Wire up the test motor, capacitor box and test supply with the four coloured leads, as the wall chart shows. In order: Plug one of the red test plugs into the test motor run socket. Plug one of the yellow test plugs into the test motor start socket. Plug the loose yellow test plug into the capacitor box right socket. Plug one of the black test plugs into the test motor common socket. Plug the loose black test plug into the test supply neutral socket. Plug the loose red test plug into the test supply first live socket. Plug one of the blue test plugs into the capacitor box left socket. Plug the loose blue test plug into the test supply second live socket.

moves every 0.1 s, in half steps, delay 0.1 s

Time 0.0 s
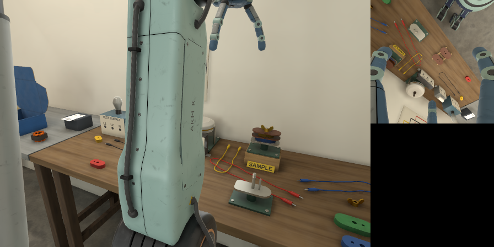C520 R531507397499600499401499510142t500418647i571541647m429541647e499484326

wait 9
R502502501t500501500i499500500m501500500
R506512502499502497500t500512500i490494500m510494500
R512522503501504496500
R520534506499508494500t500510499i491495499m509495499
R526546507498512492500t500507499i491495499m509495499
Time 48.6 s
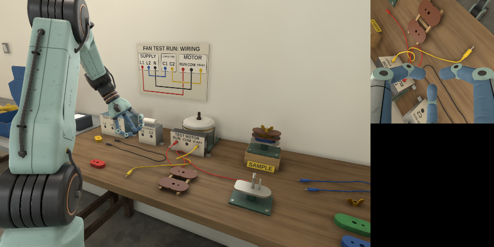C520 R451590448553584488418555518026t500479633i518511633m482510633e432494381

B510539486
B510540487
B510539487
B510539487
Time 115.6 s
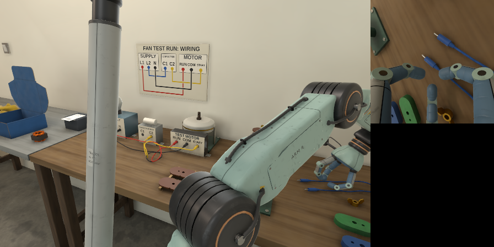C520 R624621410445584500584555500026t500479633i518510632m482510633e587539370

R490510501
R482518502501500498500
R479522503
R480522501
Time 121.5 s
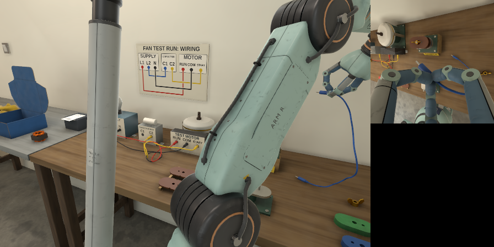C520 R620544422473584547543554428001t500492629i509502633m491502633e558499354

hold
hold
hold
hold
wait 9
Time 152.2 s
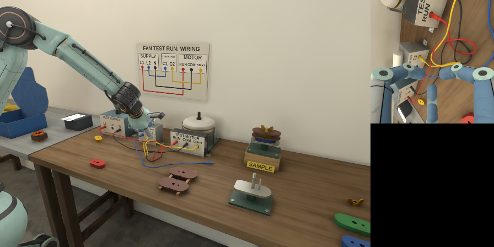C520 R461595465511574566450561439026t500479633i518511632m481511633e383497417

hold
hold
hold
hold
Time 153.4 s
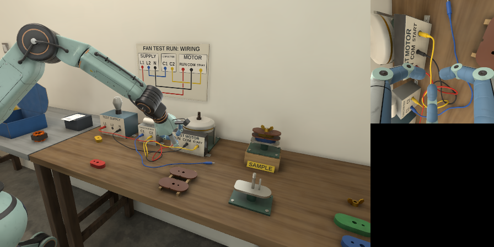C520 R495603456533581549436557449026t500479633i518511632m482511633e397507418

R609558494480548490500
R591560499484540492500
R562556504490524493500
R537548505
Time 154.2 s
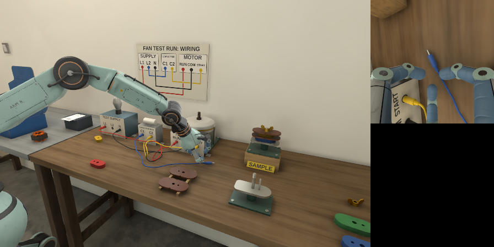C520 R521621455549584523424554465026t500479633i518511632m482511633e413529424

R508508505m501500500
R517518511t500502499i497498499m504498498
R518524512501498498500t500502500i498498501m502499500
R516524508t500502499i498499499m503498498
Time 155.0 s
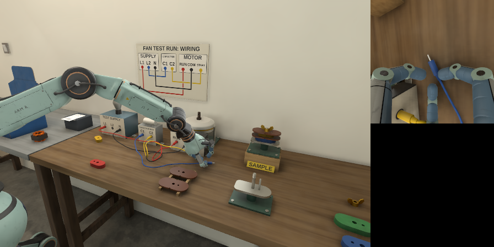C520 R525628457549584524425555464023t500480633i517510633m483510632e417537425

R502514501
R500510500
hold
R500506500
Rt500505500i496498500m504498501
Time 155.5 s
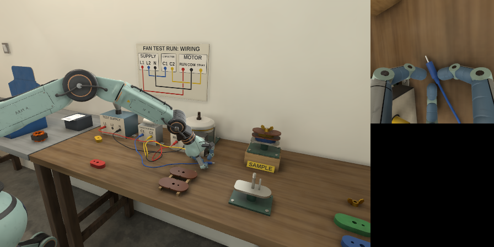C520 R525630457550583524425555464022t500481633i516509633m483509632e418539425

hold
Rt500505500i495498500m504498500
Rt500504500i495498500m505498500
Rt500504500i495498500m505498500
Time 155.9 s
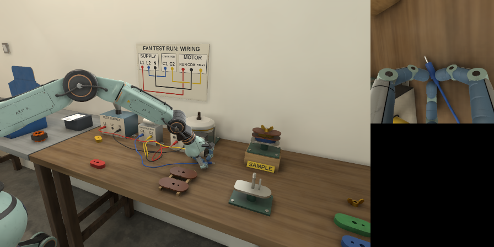C520 R525630457550584524425555464012t500486633i513507633m487506633e418539425

Rt500499500i500501500m505498500
Rt500502498i497498497m502500498
Rt500505497i493496496m505498496
hold
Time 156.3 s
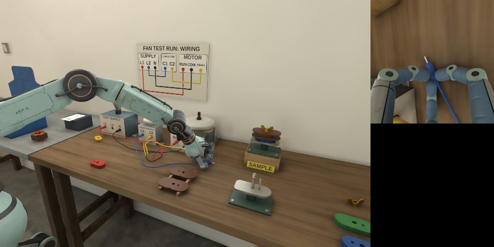C520 R525630457550583524425555464009t500487632i512507633m489505633e418539425

hold
R498496499500500500500t500503499i493496495m506498496
R498486496t500503499i492496494m507498495
R494474484i491496494m508498495
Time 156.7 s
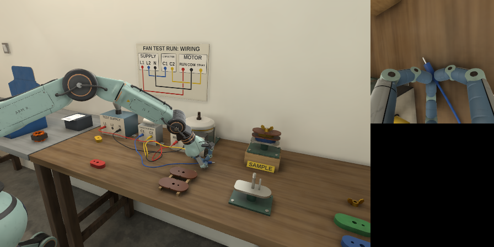C520 R525629457550583524425555464006t500491630i511505633m489504633e418538425

R487464472t500503499m508497495
R485454469t500503499i492496495m509497495
R487444472i491496494m510497494
R490440482t500504498i490495493m510496493
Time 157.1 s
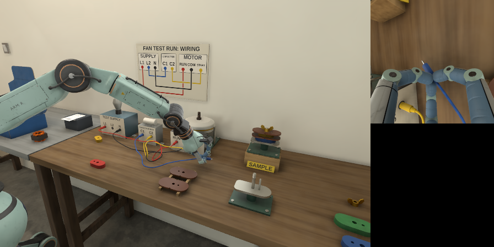C520 R523621452550583524425556464002t500493630i509504632m490503632e415531423

R495444492i489495492m511496492
R498466496t500505497i488494491m512495491
Ri487494490
Rt500506497m513494490
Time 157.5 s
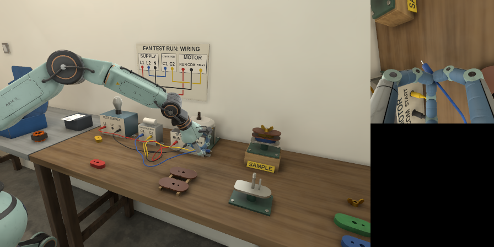C520 R522611450550583524425555464002t500494629i509504633m490504632e411524421

hold
hold
hold
R486484507501498498500
R470464514501496498500
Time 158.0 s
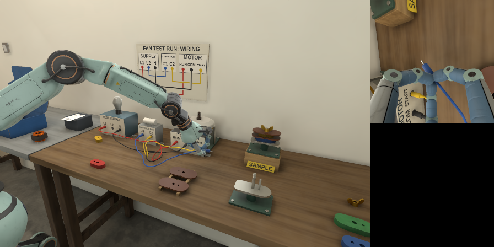C520 R522611450550583524425555464001t500494629i509504633m490504633e411524421

R450446522503496499500
R435436530503494499500
R421432537504490501500
R412432543504488501500
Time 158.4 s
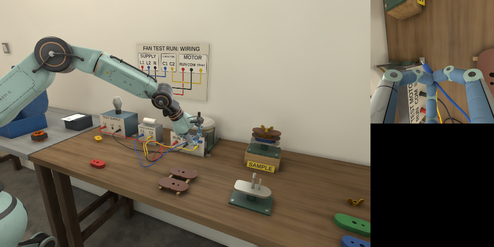C520 R512601455550582527427557463001t500494629i509504633m490504633e402514422

R408438545506488499500
R405446548507486500500
R400452552509484501500
R399458553509484501500
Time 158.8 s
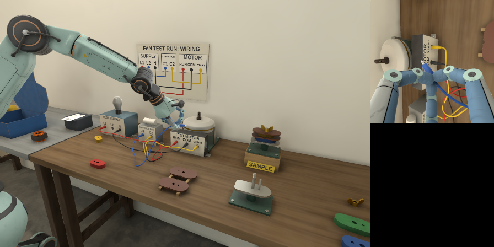C520 R492587465548580535431560459001t500494629i509504633m490504633e385500423

R397466555509482501500
R397472555509482501500
R397478555509480501500
R393484555511478502500
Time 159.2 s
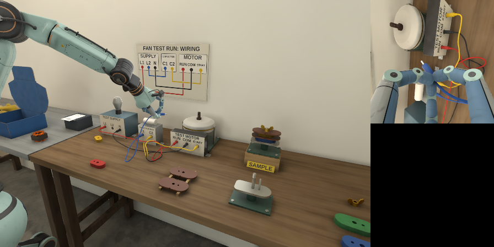C520 R470579477544577546437563455001t500494629i509504633m490504633e369491421

R390490555512478503500
R392494552513478502500
R392500549513478502500
R391508546511476502500
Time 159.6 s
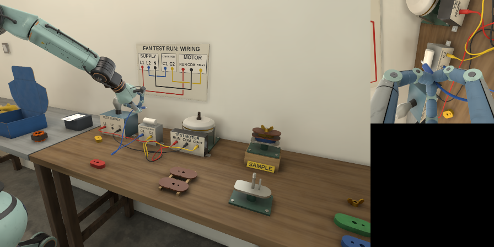C520 R446576489536573558444567451001t500494629i509504633m490504633e356487418

R389516542512476503500
R390524541512476503500
R391536539512476503500
R396548535512478503500
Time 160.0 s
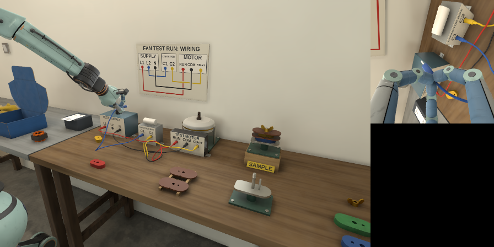C520 R422579499524568570452571448001t500494629i509504633m490504633e349485415

R403566528508484503500
R413580524506490502500
R427592524
R443598525
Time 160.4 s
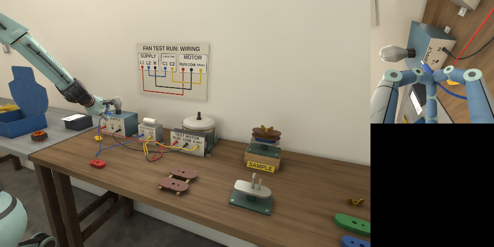C520 R401592506515563576457573447001t500494629i509504633m490504633e351486418

R467594529
R487584535
R502564534
R508542529
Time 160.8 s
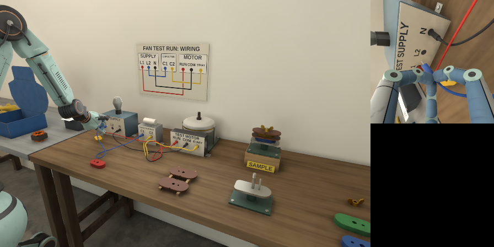C520 R392612512515563576457574447001t500494629i509504633m490504633e360494434

R506522516
hold
hold
hold
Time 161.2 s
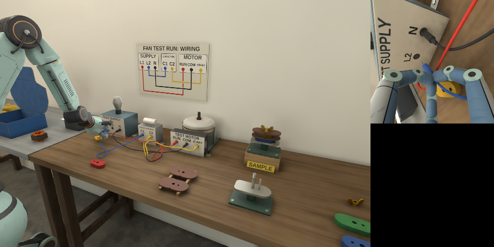C520 R393618516514563576457574448001t500494629i509504633m490504633e364498440

hold
R502498504
R505496508
R505496510
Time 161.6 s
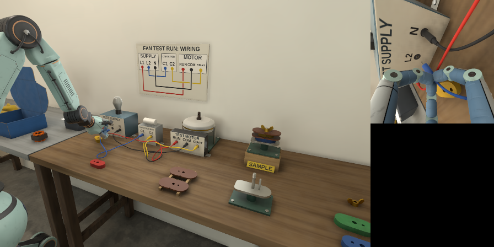C520 R394618517515563576457574448001t500494629i509504633m490504633e364498440

R505496510
R505496510
R503498509
R502500508
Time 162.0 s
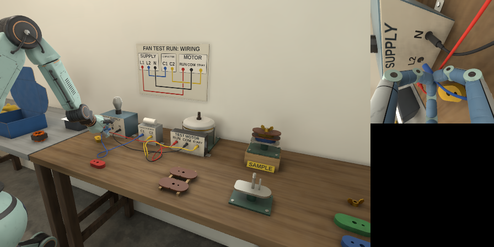C520 R395617519514563576457574448001t500494629i509504633m490504633e364498441

R500502507
R498504506
R497504505
R497504505
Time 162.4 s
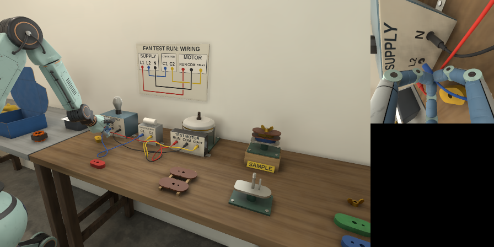C520 R395618521514563576457574448001t500494629i509504633m490504633e364499441

R498504506
R501502506
R504498505
R506498506
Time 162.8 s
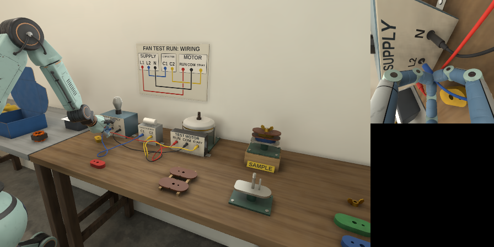C520 R395618522514563576457574447001t500494629i509504633m490504633e364499442

R505498508
Rt500504498i488494491m513494491
R502500504t500505497i486493489m514493489
R502500504
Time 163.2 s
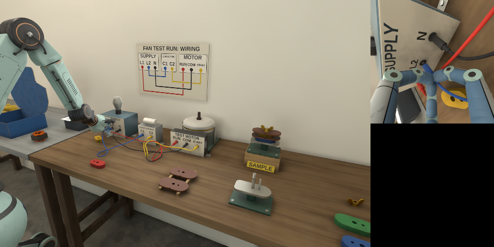C520 R395618522514563576457574447001t500494630i509505633m491504633e364500442

hold
hold
R501500503i487493490m513494490
R503500507t500504499i489494492m511495492
R505500510t500504498i488494491m512494491
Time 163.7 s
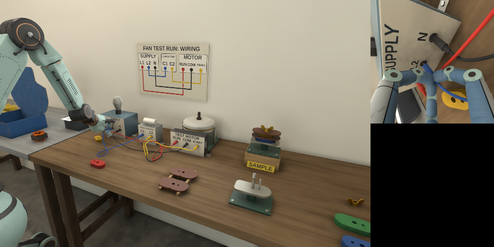C520 R395618523514563576457574447001t500494630i509505633m491504633e364500443

R506500513t500505497i486493489m514493489
R507500514t500506496i485491488m515492488
R508500517m516492487
R508500517
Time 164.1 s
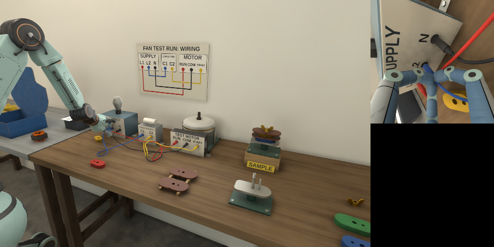C520 R396618524514563576457573447001t500495629i509505633m491505633e365500443

R508500517i484491487
R510500518
hold
R508500517
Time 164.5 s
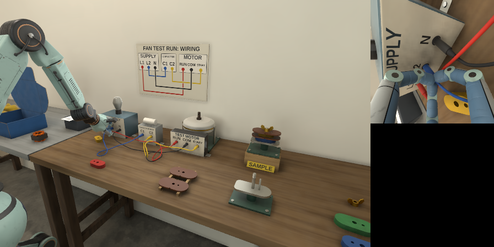C520 R396618525514563576457573447001t500496629i509506633m490506633e365501444

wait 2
R503500507t500503498i486491489m515491489
R499500497500500500500t500496501i494495494m507496494
R497500493t500487503i505502498m496502498
R494498487t500484505i509505500m492506500
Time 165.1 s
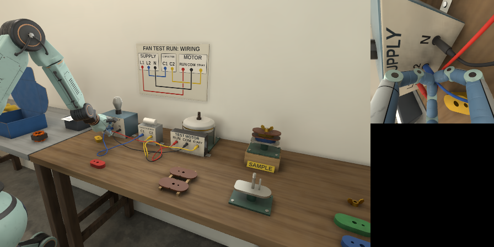C520 R396618524514563576457573447001t500495629i509505633m490505633e365500443

R489488474t500488503i510506501m491507501
R483474463t500495501i509505502m494504501
R480450458t500496499i508504501m495503500
R479428455t500495499i504502500m496502500
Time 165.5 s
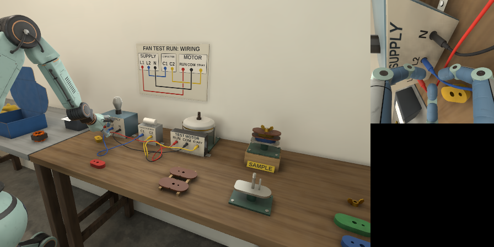C520 R394615519514563576457573447025t500480633i518511632m482510633e362497439

R478414453t500495500i503501500m496502500
R477408454t500495500i503502500m496502500
R480404461t500496500m496502500
R486408470t500495500i504502500m496502500
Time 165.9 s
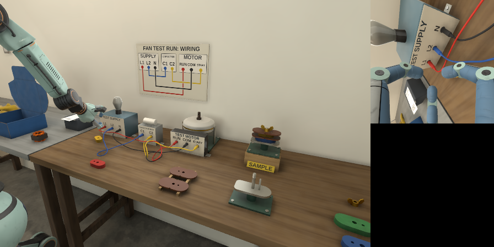C520 R389597510514563576457573447036t500474632i523513633m478513633e350486420

R491424477i503502500m496502500
R493444486
R496470495m499501500
hold
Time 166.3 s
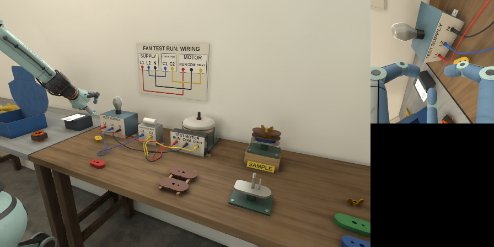C520 R387580504515563576457573447045t500470632i526515633m473515633e339482404

R502500501
R500500500
hold
hold
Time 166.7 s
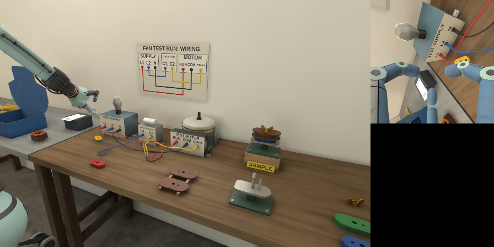C520 R387579504514563576457573447046t500469632i527516633m473516633e338482403

hold
hold
hold
hold
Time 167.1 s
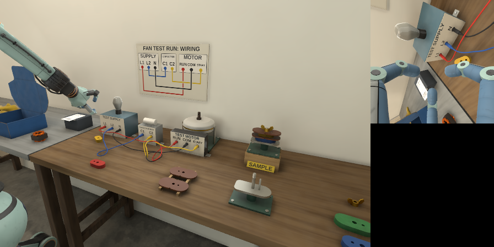C520 R387579504514563576457573447046t500469632i527516633m473516633e338482403

hold
hold
hold
hold
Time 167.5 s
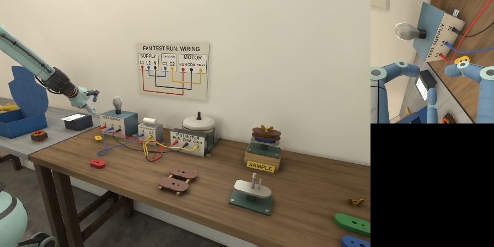C520 R387579504514563576457573447046t500469632i527516633m473516633e338482403

done
